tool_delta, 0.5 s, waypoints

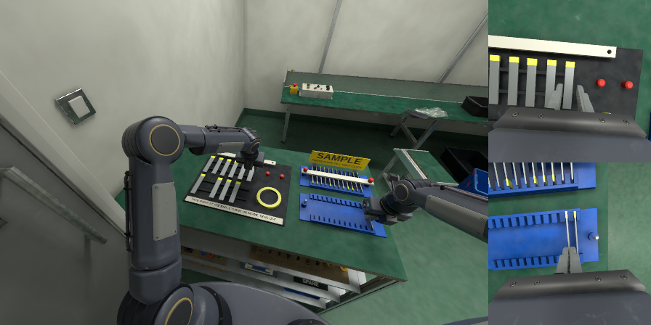R 443 583 318, 6 97 23, 97 0 -23, 2. L 33 579 558, 9 94 33, 96 0 -27, 27. Base. Camera 636, 0 70 72, 100 0 0

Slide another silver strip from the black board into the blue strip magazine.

R500500519500504500498 L495499511
